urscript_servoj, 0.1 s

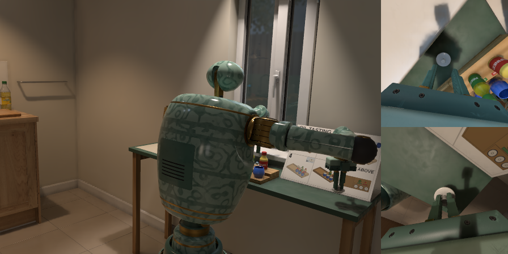R joints 86 80 -77 114 119 -106 24, 442 -406 852, 0 0 -100, 70 -72 0, 13. L joints 93 12 -70 59 115 -124 26, 638 103 878, 0 0 -100, -87 -49 0, 36. Torso joints 217. Base. Camera -964 -848 1314, 72 67 -17, 68 -73 3
servoj([1.5003, 1.3898, -1.3355, 1.9914, 2.0806, -1.8552, 0.4118]) # right
rq_move(225) # right
servoj([1.6312, 0.2093, -1.2273, 1.0289, 2.0132, -2.1628, 0.4588]) # left
rq_move(172) # left
set_torso([0.217])
set_base([0.000, 0.000, 0.0000])

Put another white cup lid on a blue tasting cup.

servoj([1.5307, 1.2883, -1.3413, 2.0840, 2.1088, -1.9163, 0.6308]) # right
rq_move(236) # right
servoj([1.5661, 0.2082, -1.2238, 1.0286, 1.9066, -2.0795, 0.4026]) # left
set_base([0.000, 0.000, -0.0001])
